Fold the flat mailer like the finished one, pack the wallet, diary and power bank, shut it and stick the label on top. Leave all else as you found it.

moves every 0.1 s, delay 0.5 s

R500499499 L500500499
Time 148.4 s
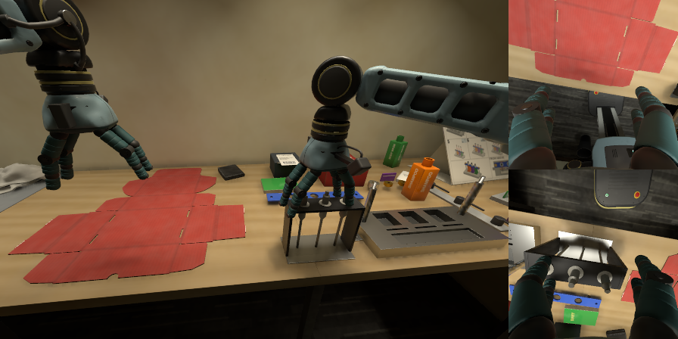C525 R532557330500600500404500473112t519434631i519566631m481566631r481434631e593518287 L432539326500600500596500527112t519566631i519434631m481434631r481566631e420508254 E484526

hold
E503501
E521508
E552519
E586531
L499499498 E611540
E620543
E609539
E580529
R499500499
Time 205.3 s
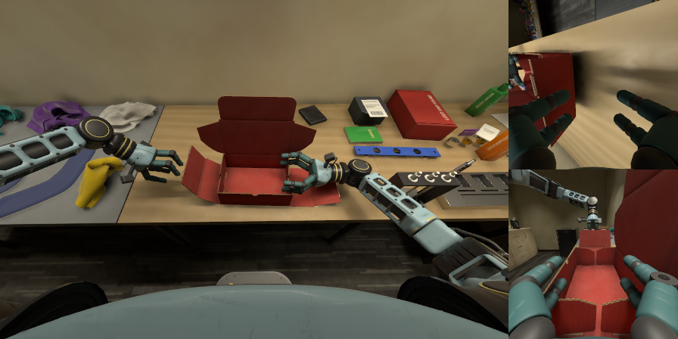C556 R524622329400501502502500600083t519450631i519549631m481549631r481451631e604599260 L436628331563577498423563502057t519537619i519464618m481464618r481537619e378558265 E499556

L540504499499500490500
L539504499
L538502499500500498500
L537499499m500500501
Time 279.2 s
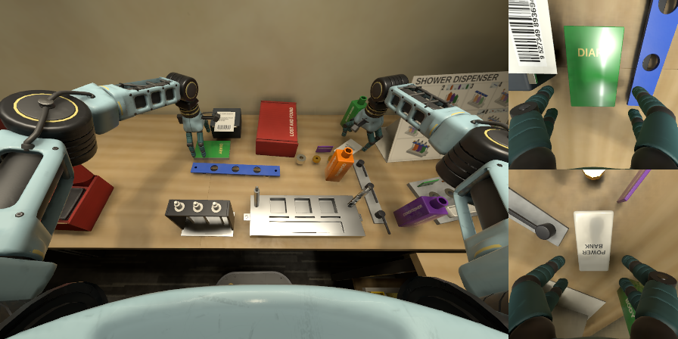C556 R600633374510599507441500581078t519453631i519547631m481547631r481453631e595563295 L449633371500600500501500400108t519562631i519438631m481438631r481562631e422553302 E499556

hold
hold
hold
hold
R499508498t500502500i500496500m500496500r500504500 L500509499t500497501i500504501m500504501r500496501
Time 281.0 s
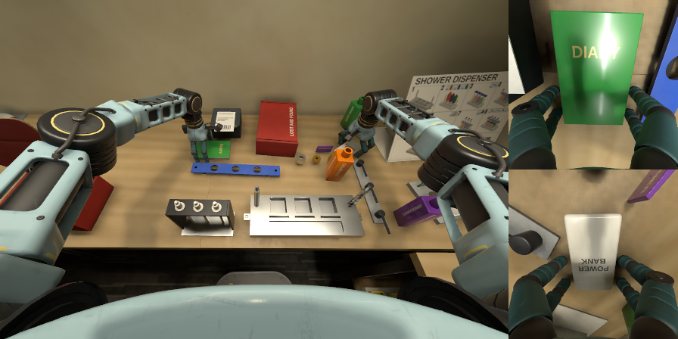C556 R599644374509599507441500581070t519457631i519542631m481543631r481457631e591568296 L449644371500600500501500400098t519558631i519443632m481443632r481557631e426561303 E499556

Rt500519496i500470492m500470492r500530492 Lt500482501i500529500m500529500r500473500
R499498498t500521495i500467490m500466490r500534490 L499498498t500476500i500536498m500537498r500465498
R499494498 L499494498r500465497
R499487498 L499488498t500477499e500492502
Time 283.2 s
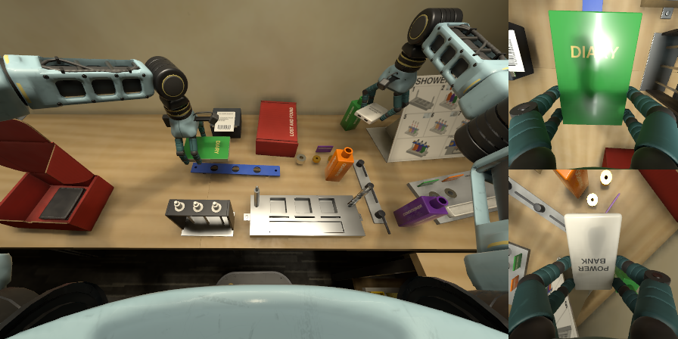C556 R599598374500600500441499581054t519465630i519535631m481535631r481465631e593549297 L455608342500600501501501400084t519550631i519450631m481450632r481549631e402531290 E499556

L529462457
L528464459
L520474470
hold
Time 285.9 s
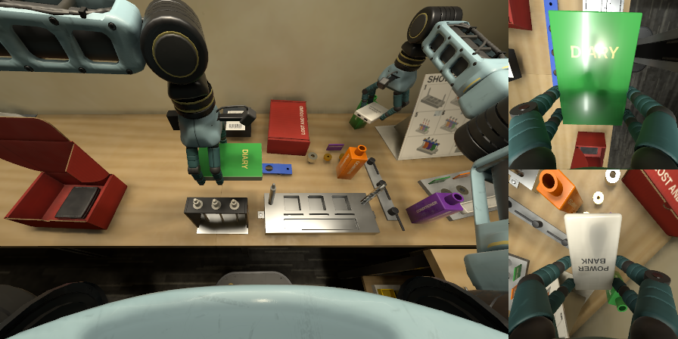C556 R599598374500600500441500581054t519465630i519535631m481535631r481465631e594549298 L477580310500600500501500400084t519550631i519450631m481450632r481549631e408515284 E499556

B491571496
B491572495
B491574495
B491575495
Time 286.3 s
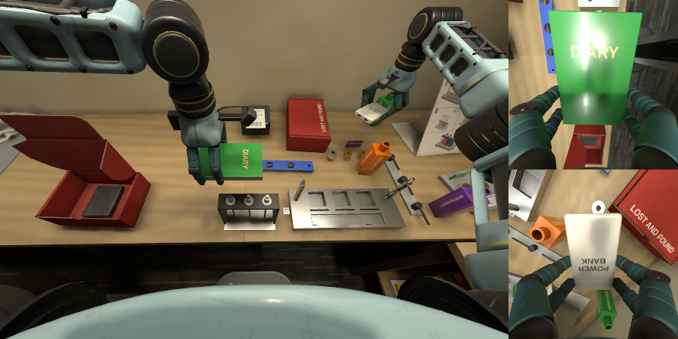C556 R599598374500600500441500581054t519465630i519535631m481535631r481465631e595549298 L478580310500600500501500400084t519550631i519450631m481450632r481549631e409515284 E499556

B491575495
B491573495
B491571495
B491569496
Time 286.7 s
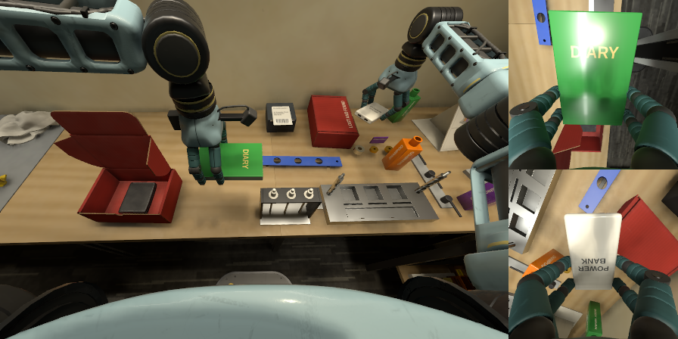C556 R599598374500600500442500581054t519465630i519535631m481535631r481465631e596549298 L478580310500600500501500400084t519550631i519450631m481450632r481549631e410515284 E499556

B492566496
B493562496
B493557496
B493552496
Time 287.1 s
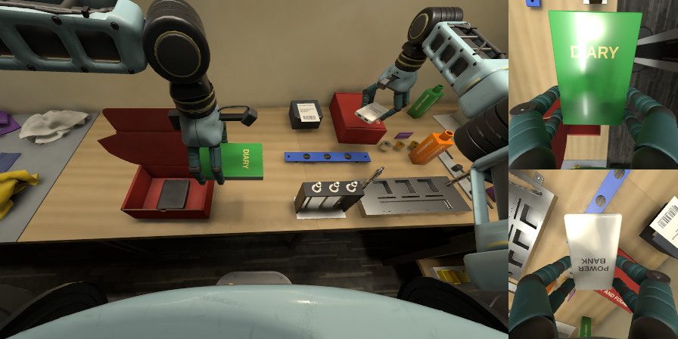C556 R599598374500600500441500581054t519465630i519535631m481535631r481465631e597549298 L478580310500600500501500400084t519550631i519450631m481450632r481549631e410515284 E499556

B494546497
B495540497
B496533498
B497525498
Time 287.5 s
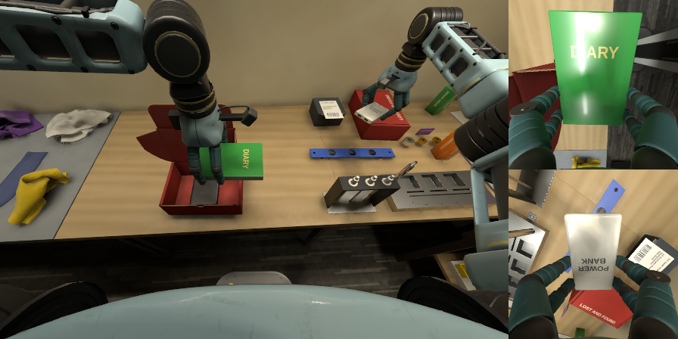C556 R600598374500600500442500581054t519465630i519535631m481535631r481465631e596549298 L478580310500600500501500400084t519550631i519450631m481450632r481549631e410515284 E499556

B498518499
B499510499
hold
hold
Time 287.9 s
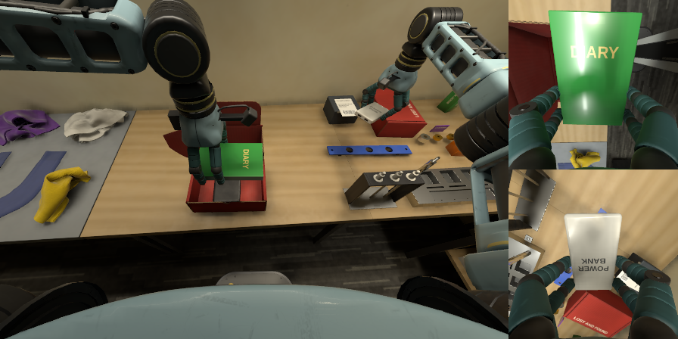C556 R600597374500600500442500581054t519465630i519535631m481535631r481465631e595549298 L478580310500600500501500400084t519550631i519450631m481450632r481549631e409515284 E499556

L500518507
L497538516500499500500
L494554524
L493558526e508523519
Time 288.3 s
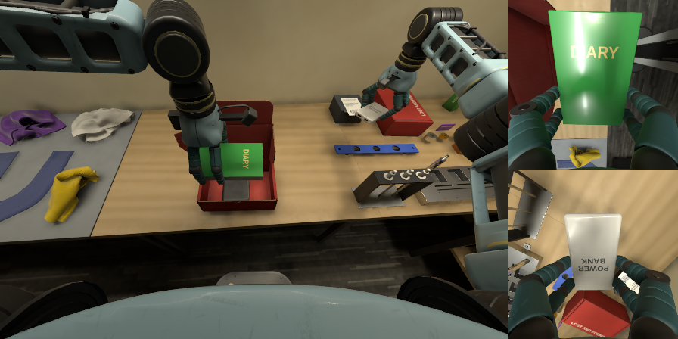C556 R600598374500600500441500581054t519465630i519535631m481535631r481465631e594549298 L478580310500600500501500400084t519550631i519450631m481450632r481549631e407515284 E499556

L494559525e509523518
L495559522501499500500
L496560518
L496562514
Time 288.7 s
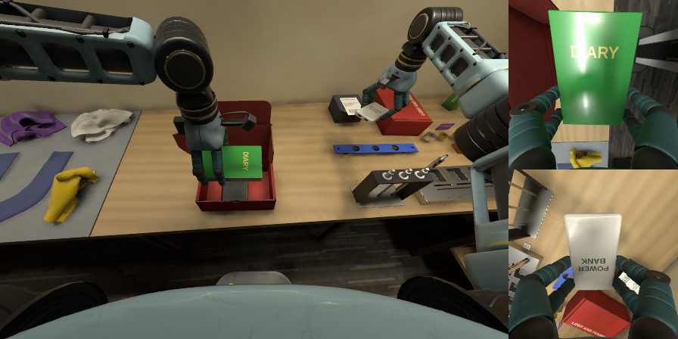C556 R599598374500600500441500581054t519465630i519535631m481535631r481465631e592549298 L477588313500600500502500400084t519550631i519450631m481450632r481549631e406517286 E499556

L497563510e512530516
L497561506e514530515
L498549502e511524511
L499535500e509519508
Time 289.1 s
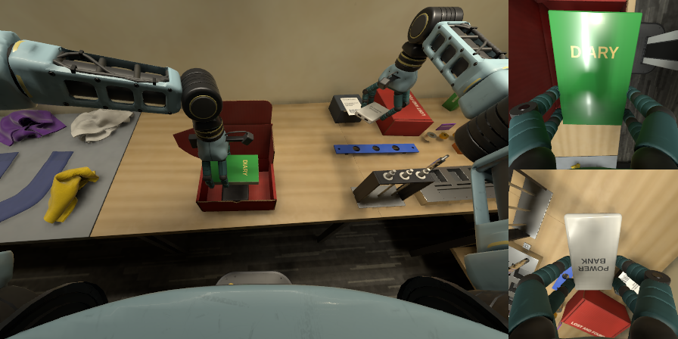C556 R599598374500600500441500581054t519465630i519535631m481535631r481465631e593549297 L476608322499600499503499400084t519550631i519450631m481450632r481549631e410525292 E499556

L499524499e506514505
L499520500t500483500i500526499m500526499r500474499e505512504
L499513499t500494501i500509501m500509501r500491501
Lt500501500i500499500m500499500r500501500
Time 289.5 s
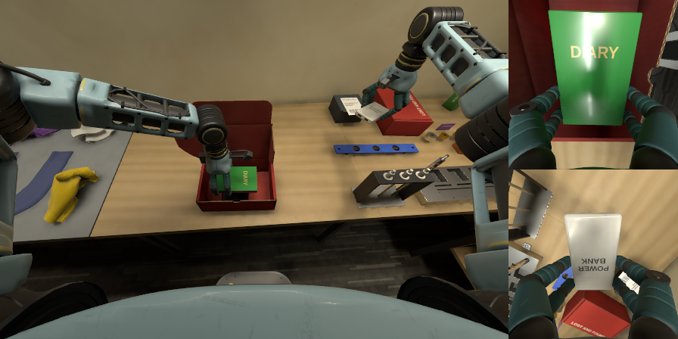C556 R599598374500600500441500581054t519465630i519535631m481535631r481465631e593549297 L475629325499600499503499400084t519550631i519450631m481450632r481549631e414535298 E499556

L499501499t500503500i500497500m500497500r500503500
Lt500505500i500495500m500495500r500505500
Rt500519497 Lt500506500i500495500m500495500r500506500
Lt500504500
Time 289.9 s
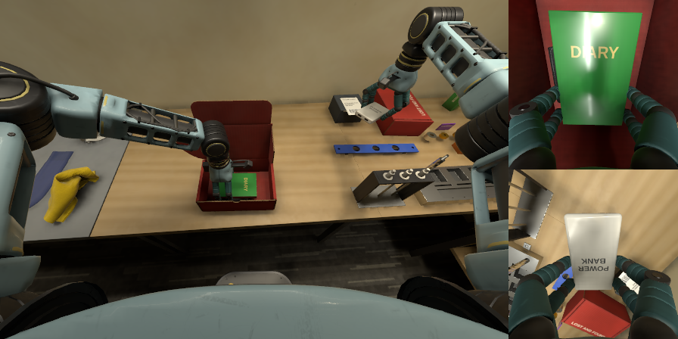C556 R599598374500600500441500581054t519465630i519535631m481535631r481465631e593549297 L475638326499600500503500400084t519550631i519450631m481450631r481550631e416541300 E499556

Lm500499500
R496498496 L499497499r500501500
R484497484 L499484498
R471497469 L499469497
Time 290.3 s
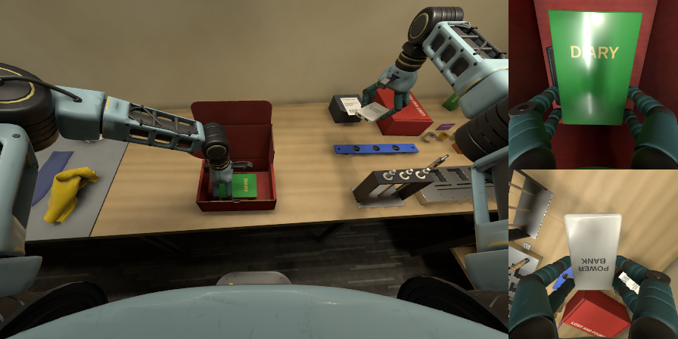C556 R599598374500600500441500581054t519465630i519535631m481535631r481465631e593549297 L475639326500600500503500400095t519555631i519445631m481444631r481555632e416542300 E499556

R460496456 L500456496
R454496449 L499450496500500499500t500497500i500503500m500503500r500498500e488476489
R451495449 L485455495501498490500t500489500i500511500m500511500r500489500e465483477
R450496450 L466464494501497479500t500489500i500511500m500511500
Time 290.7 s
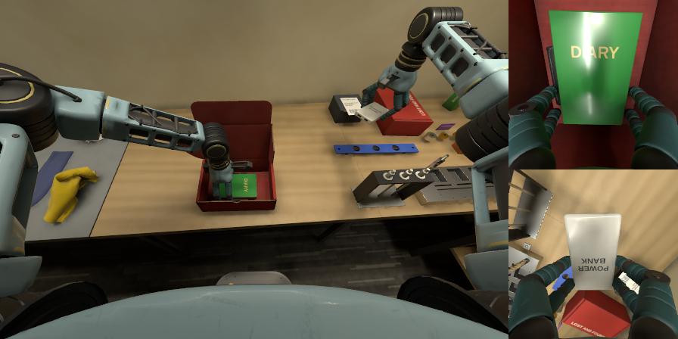C556 R599598374500600500441500581054t519465631i519535631m481535631r481465631e593549297 L475639326500600500503500400098t519557631i519443631m481443631r481557631e416542300 E499556

R449497451 L450474492503496469500t500489500i500511500m500511500r500489500
R447497451e508500489 L442481492503496465500t500496500i500510500m500509500r500490500
R447497451499501501500e504498494 L440488493504496465500t500496500i500504500m500504500r500496500
R448498452499502501500 L440494496504496466500t500496500i500504500m500504500r500496500
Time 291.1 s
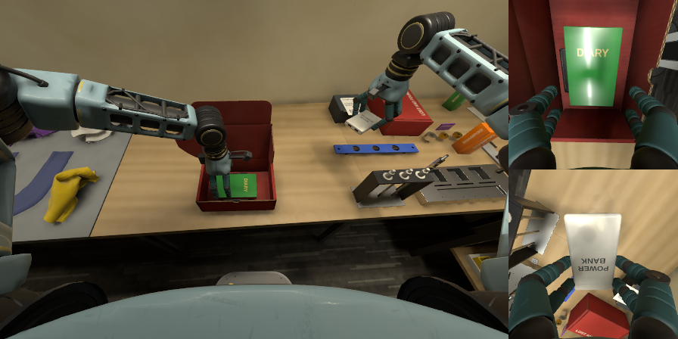C556 R586597361501600501441499581054t519465631i519535631m481535631r481465631e605550288 L475624325501600501503501400095t519556631i519444631m481444631r481556632e413536298 E499556

R449500454 L440500499503496466500t500498500
R448500456499502500500 L441503503503496466500t500492500i500513499m500513499r500487499
R446501458499503500500 L444504510503496466500t500498500i500503500m500503500r500497500
R444502459499504500500 L449501518504495466500t500488499i500516498m500516498r500484498
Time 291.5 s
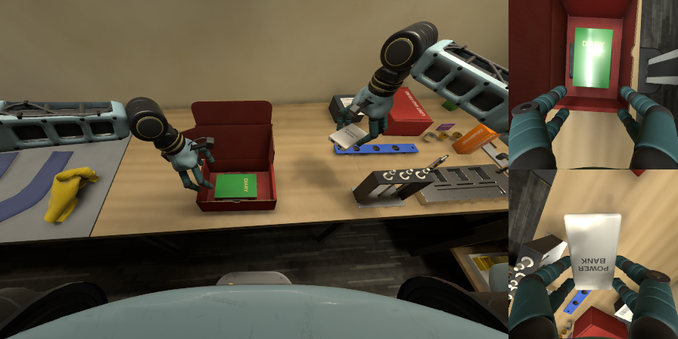C556 R570596345501600501442499581054t519465631i519535631m481535631r481465631e612551281 L461615323534594504508502400071t519544631i519457631m481457631r481544632e388538279 E499556

R443503462499505500500e476499525 L464498518504496474500t500502500i500495500m500495500r500504500
R442505464500506500500e468499529 L481497512504497485500
R440507468500507499500e460498533 L495498504502499494500
R439510472500509499500e454502534 L501499500
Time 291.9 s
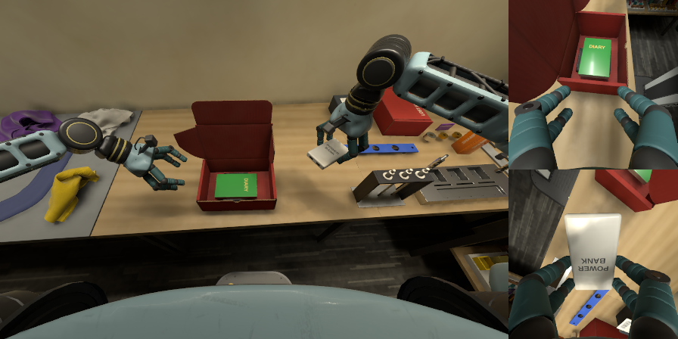C556 R552596330501600501444499583054t519465631i519535631m481535631r481465631e612551282 L441614324568573509513500401059t519539631i519463631m481463631r481537631e374551254 E499556

R437513481500512499500e445503534
R436518491501514498500e439505532
R439524504501517498500e436508526
R443529516502520497500e437511520
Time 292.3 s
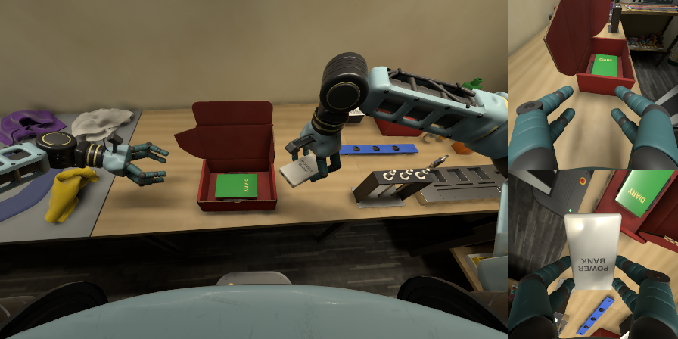C556 R533598318502600501449500586054t519465631i519535631m481535631r481465631e605551289 L430614329585551515517500401060t519538631i519463631m481463631r481537631e374554251 E499556

R450534526502522497500e440513514
R457538532502523497500
R467545530502520497500
R477551524502515498500
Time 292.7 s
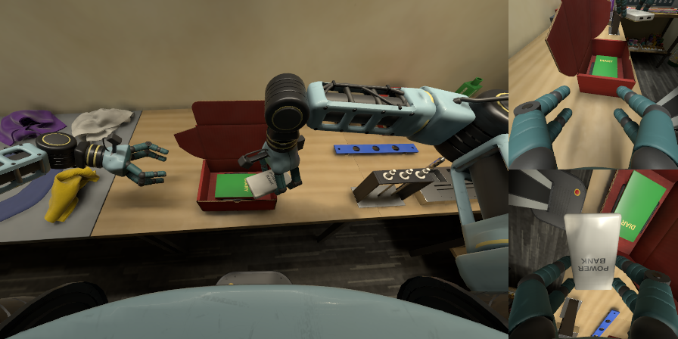C556 R512603312506600501461501592054t519465631i519535631m481535631r481465631e588551301 L430614329585550515517500402064t519540631i519460631m481460631r481539631e374554252 E499556

R488547514502509499500
R495536507
R499526503
R500521501t500517497i500472493m500471492r500528492
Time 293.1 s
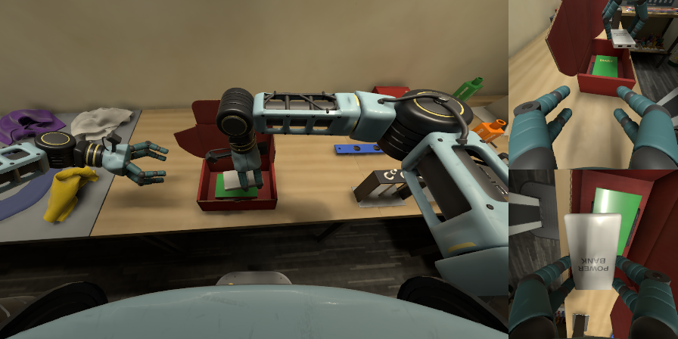C556 R495614321511599500485502599054t519465631i519535631m481535631r481465631e567554307 L431613329585550515517500402064t519540631i519460631m481460631r481539631e374554251 E499556

R500515500t500507499i500488498m500488498r500512498
Rt500499500i500501500m500501500r500499500
R501502499t500497500i500503500m500503500r500497500
Rt500496500i500505500m500505500r500496500
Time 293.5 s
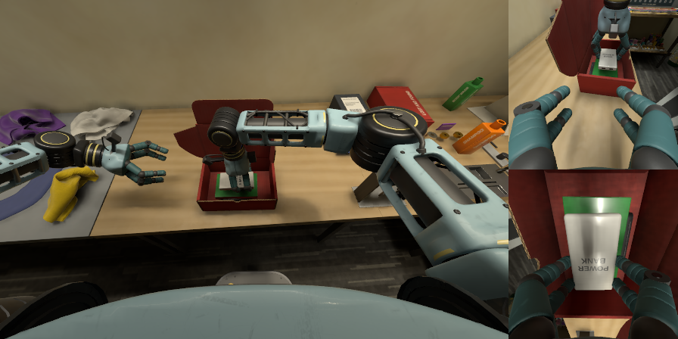C556 R491629326513599500496501600054t519465631i519535631m481535631r481465631e558562306 L431613329585550515517500402064t519540631i519460631m481460631r481539631e374554251 E499556

Rt500492500i500508500m500508500r500492500
Ri500509500
Ri500508500m500504500r500495500
Rt500499500i500506500
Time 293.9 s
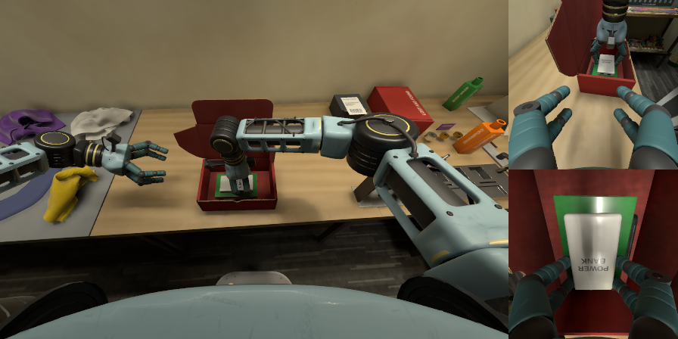C556 R491634326512599500496500600057t519464631i519537631m481537631r481464631e557565306 L431613329585550515517500402064t519540631i519460631m481460631r481539631e374554251 E499556

Ri500500501
R501499499i500498500
R501489499i500497500
R501477498e501486502
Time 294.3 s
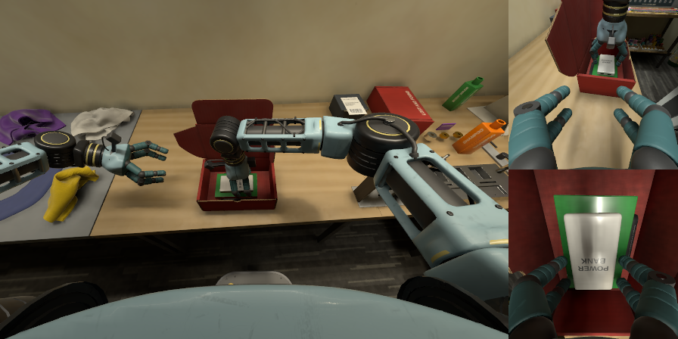C556 R491634326512599500496500600072t519456631i519544631m481544631r481457631e557565306 L431613329585550515517500402064t519540631i519460631m481460631r481539631e374554251 E499556

R501466497
R502461496t500504500i500496500m500497500r500504500
R506456489500500506500t500512500i500488500m500488500r500512500
R513451481500500513500t500506500i500492500m500492500r500508500
R521447474499500521500t500502500i500498500m500498500r500502500
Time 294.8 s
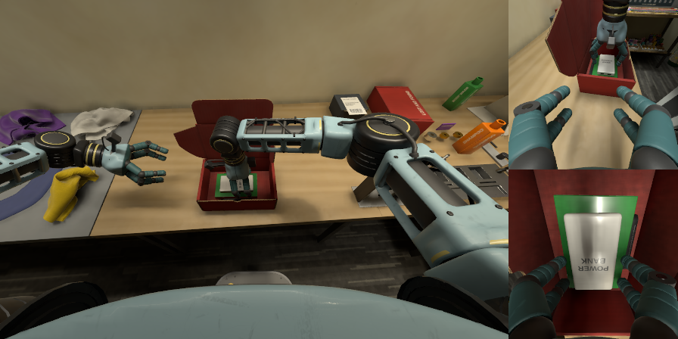C556 R491633326512599500496500600074t519456631i519545631m481544631r481456631e557565306 L431613329585550515517500402064t519540631i519460631m481460631r481539631e374554251 E499556

R529449469498500527500t500504500i500495500m500496500r500504500
R537459468498500532500t500510499i500487498m500487498r500513498
R545472469498500537500t500502500i500498500m500498500r500502500
R551495475497500539500t500506500i500491499m500491499r500509499e602521428
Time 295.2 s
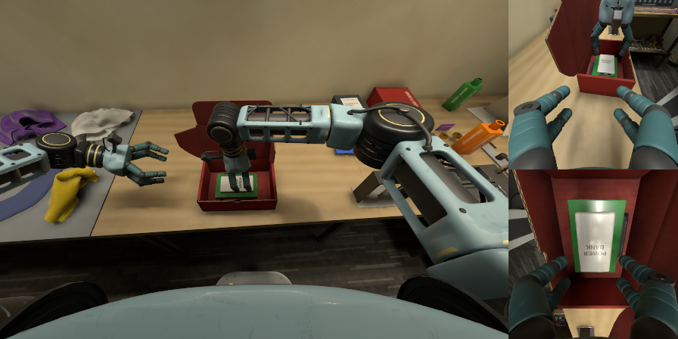C556 R491622325511599501496500600065t519460631i519541631m481541631r481459631e560559307 L431614329585550515517500402064t519540631i519460631m481460631r481539631e374554252 E499556

R553517482497500541500t500498501i500503501m500503501r500497501
R550536494497500540500
R544547505498500539500
R533551520499501538500i500502500m500502500
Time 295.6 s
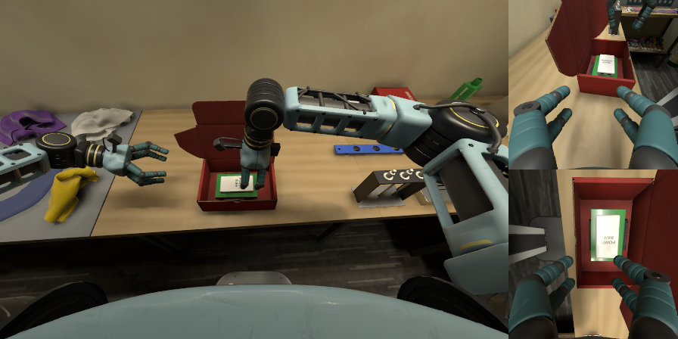C556 R498605316482598500496499600050t519467631i519534631m481534631r481467631e584558302 L431614329585550515517500402064t519540631i519460631m481460631r481539631e374554252 E499556

R521549532499502538500
R511536530500502529500
R505520519501502517500
R501506506
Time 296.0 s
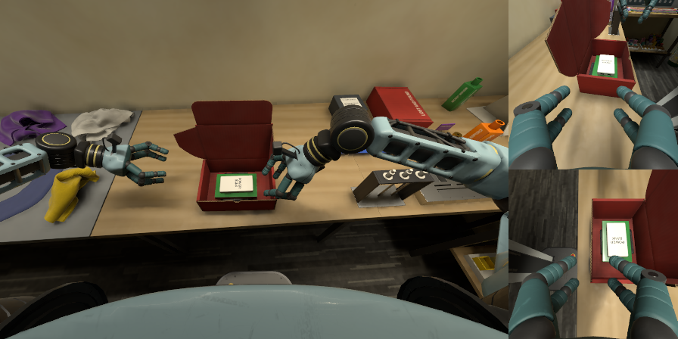C556 R513607309440580497495501600046t519469631i519531631m481530631r481470631e615565276 L430614329585550515517500402064t519540631i519460631m481460631r481539631e373554252 E499556

hold
hold
hold
hold
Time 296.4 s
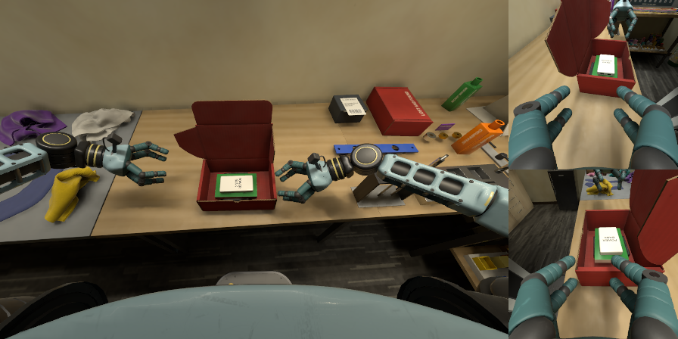C556 R522622318412547496496501600048t519468631i519532631m481532631r481468631e618574265 L430614329585550515517500402064t519540631i519460631m481460631r481539631e374554252 E499556

hold
R500500500
hold
hold
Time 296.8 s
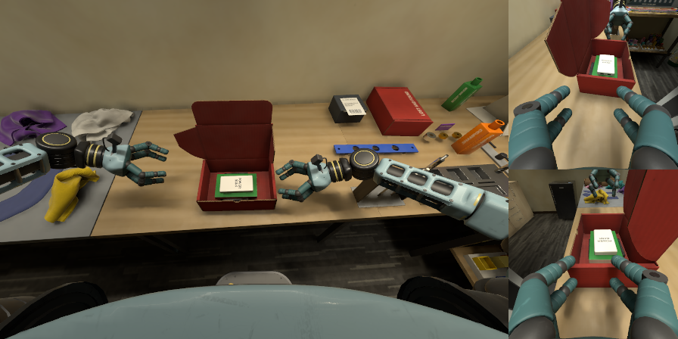C556 R522624320409542497497500600048t519468631i519532631m481532631r481468631e618576265 L430614329585550515517500402064t519540631i519460631m481460631r481539631e374554252 E499556

hold
R499507499500500498500 L507500517
R498514499500500495500 L517501533e511505534
R498517499500500494500 L534505532e512511535
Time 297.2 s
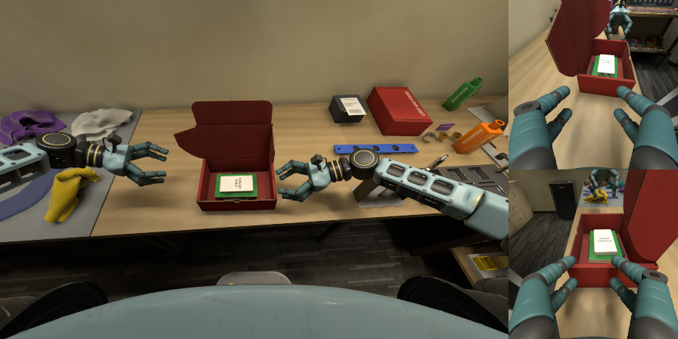C556 R522624320409542497497500600048t519468631i519532631m481532631r481468631e618576265 L430614329585550515517500402064t519540631i519460631m481460631r481539631e374554252 E499556

R499515500500500495500 L545508517e509515522
R500511498500500496500 L538506495501498500500e501512500
R500510497501500497500 L523502479501496500500
R499510497500501497500 L511500471501493500500
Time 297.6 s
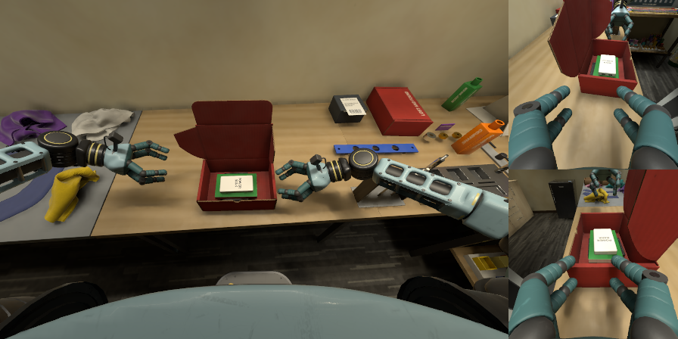C556 R521626320410544497497500600048t519468631i519532631m481532631r481468631e617577266 L432614334585550515517500401064t519540631i519460631m481460631r481539631e375554257 E499556

R499510498t499499500 L508500470500492500500
Rt499498500 L511500472500491500500i500502500
Rt499497500i500498500 L515500473500490500500
L521499475500490500500i500506500
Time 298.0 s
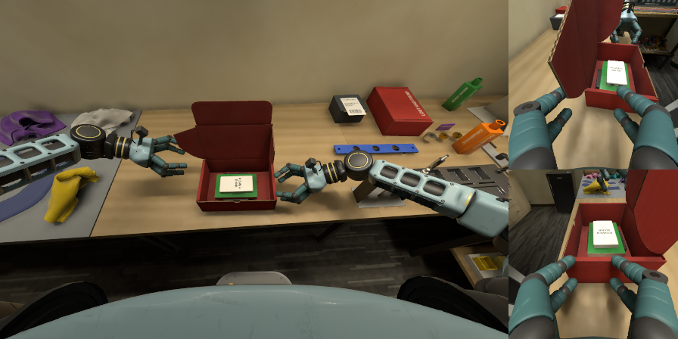C556 R521629320412548497497500600048t519468631i519533631m481532631r481468631e616577266 L444616337585550515518500402064t519540631i519460631m481460631r481539631e377558262 E499556

Rt498498501i500498501 L525499477500489500500i500507500
Rt498498501 L529499483500490500500i500508500
L532499488500490500500i500509500
Rt498497501 L533499496500491500500i500510500
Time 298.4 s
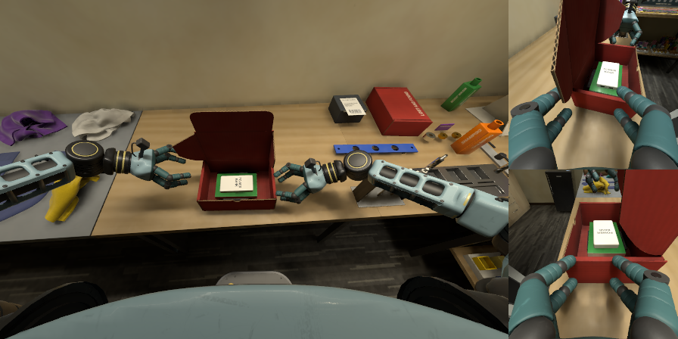C556 R521629321412548498497499600048t519469631i519533631m481532631r481468631e616577267 L447617328583550524528500404069t519540631i519455631m481460631r481539631e374557253 E499556

L533498502500492500500i500510500
L531498508500492500500i500509500
Rt497497501i500498501 L529499512500493500500i500508500
L526498516501495499500
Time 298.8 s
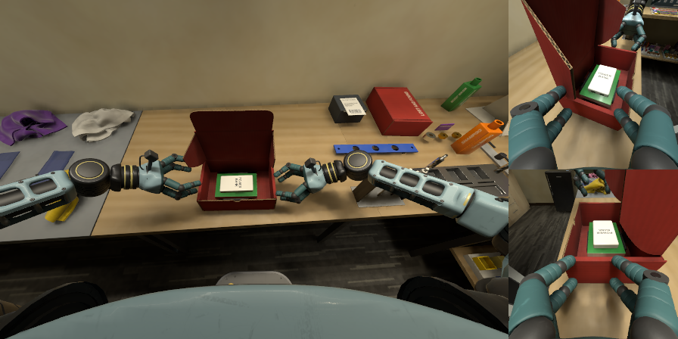C556 R521629321412548498497499600048t519468631i519533631m481532631r481468631e616577267 L455617322579551535540500408068t519540631i519456631m481460631r481539631e373556246 E499556

L523499520501497499500
Rt497496501 L519499524i500501500
L515500526i500499500
L509500521i500497500
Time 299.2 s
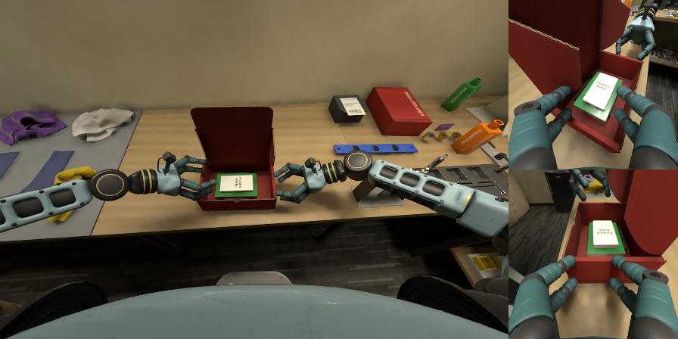C556 R521629321412548498497499600048t519468631i519533631m481532631r481468631e616577267 L465616322575551542549500413062t519540631i519462631m481460631r481539631e373557250 E499556

Ri500498500 Li500496500
Li500495500
L500500501i500494500
Li500494500
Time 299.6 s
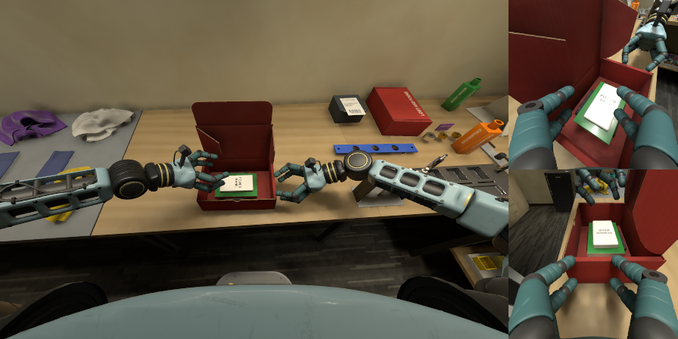C556 R521629321412548498498499600048t519468631i519533631m481532631r481468631e616577267 L472616329574550545552500415057t519540631i519466631m481460631r481539631e376559260 E499556

Li500493500
hold
L499500500i500493501
L489500489
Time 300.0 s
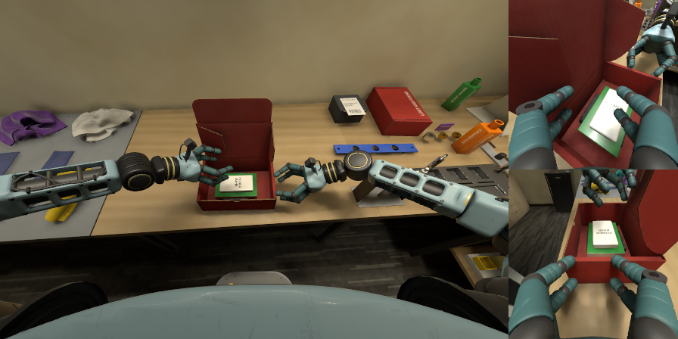C556 R521629321412548498498499600048t519468631i519532631m481532631r481468631e616577267 L474616333574550546552500415059t519540631i519465631m481460631r481539631e378559264 E499556

Rt497496501 L475500476
L462500473i500496500
L454501479
L451492488t500489500i500510500m500512500r500488500
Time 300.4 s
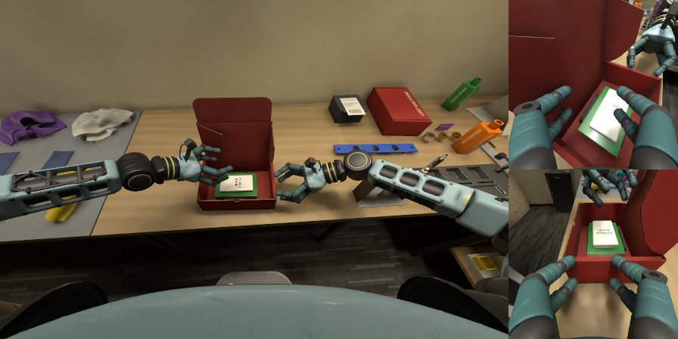C556 R521629321412548498497500600048t519468631i519532631m481532631r481468631e616577267 L474616333574550546552500415062t519540631i519462631m481460631r481539631e378559265 E499556

L450477494
L456459499500504504500t500488500i500511500m500512500r500488500
Rt497496500 L467446503499509512500t500494500i500512500m500505500r500494500
L480439507498515523500t500496500i500506500m500504500r500496500
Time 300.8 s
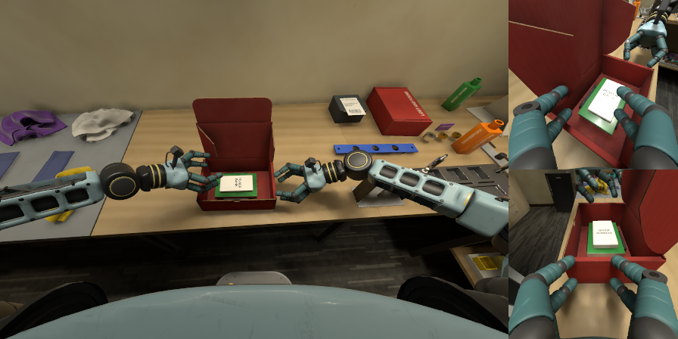C556 R521629321412548498497500600048t519468631i519532631m481532631r481468631e616577267 L465616326573550546553501415067t519540631i519457632m481460631r481539631e374557256 E499556

Rt497495500i500498500 L492435510497520533500i500506500m500503500
L500433514497522539500t500496499i500504499m500506499r500495499
L506432516498523542500t500500499m500501500r500499500
L516436518499519541500e525477586
